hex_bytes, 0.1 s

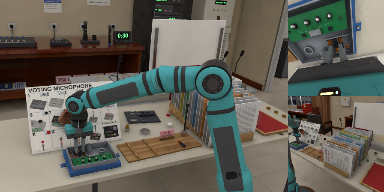R -237 695 1080, 0 100 0, -91 0 -41, 18. Base. Camera 737, 2 37 93, 100 -7 0

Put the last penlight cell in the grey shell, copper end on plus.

8217B474A800800800D64800800800
